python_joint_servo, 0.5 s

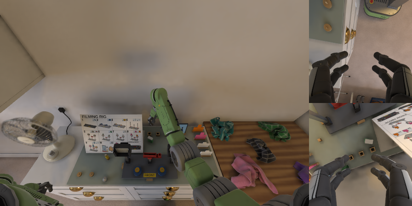R joints -19 27 31 52 127 140 75, 592 -20 225, 1 1 -100, 34 94 1, 50, tips 18 -33 147, 18 32 146, -18 33 147, -18 -33 146. L joints 72 -1 17 99 116 153 53, 196 550 142, 0 0 -100, -99 -16 0, 59, tips 18 38 146, 18 -37 147, -18 -37 147, -18 37 147. Torso joints 835. Base. Camera 116 3 885, 72 0 -70, 0 -100 0
right.servo_j([-0.330, 0.465, 0.535, 0.911, 2.209, 2.439, 1.315])
right.gripper.move(0.050)
right.move_thumb(0.018, -0.033, 0.147)
right.move_index(0.018, 0.032, 0.146)
right.move_middle(-0.018, 0.033, 0.147)
right.move_ring(-0.018, -0.033, 0.146)
left.servo_j([1.258, -0.021, 0.296, 1.722, 2.026, 2.664, 0.931])
left.gripper.move(0.059)
left.move_thumb(0.018, 0.038, 0.146)
left.move_index(0.018, -0.037, 0.147)
left.move_middle(-0.018, -0.037, 0.147)
left.move_ring(-0.018, 0.037, 0.147)
torso.move(0.835)
base.move(0.000, 0.000, 0.000)

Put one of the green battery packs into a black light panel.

right.servo_j([-0.394, 0.620, 0.177, 0.839, 2.486, 1.997, 1.791])
right.move_index(0.018, 0.033, 0.147)
right.move_ring(-0.018, -0.033, 0.147)
left.servo_j([1.260, -0.021, 0.296, 1.721, 2.026, 2.664, 0.930])
left.gripper.move(0.058)
left.move_middle(-0.018, -0.038, 0.147)
left.move_ring(-0.018, 0.038, 0.147)
